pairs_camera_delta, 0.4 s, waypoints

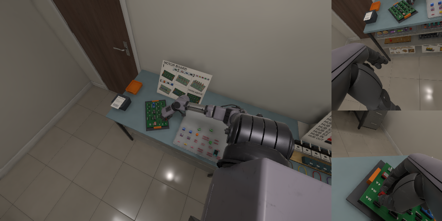R 4 68 948, -6 51 86, -97 17 -17, 1, tips 15 39 124, 21 56 125, 5 54 125, -12 43 55, -28 40 51. L -290 487 373, 17 63 75, 14 74 -66, 96, tips 15 12 123, 26 -105 124, 5 -106 125, -16 -106 122, -40 -102 103. Base. Head -64 60. Camera 936, 0 -50 -87

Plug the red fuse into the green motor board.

R: position x=-6 y=-2 z=+14 rotation rx=+0.4 ry=+1.7 rz=+2.9 grip=-1 thumb thumb_x=+1 thumb_y=+9 thumb_z=-3 index index_x=+0 index_y=-5 index_z=-2 middle middle_x=+0 middle_y=-5 middle_z=-2 ring ring_x=+0 ring_y=-1 ring_z=+1 little little_x=+0 little_y=+0 little_z=+0 | L: position x=+0 y=+0 z=+0 thumb thumb_x=+0 thumb_y=+0 thumb_z=+0 middle middle_x=+0 middle_y=+0 middle_z=+0 | base forward=+0 left=+0 turn_left=+0.0
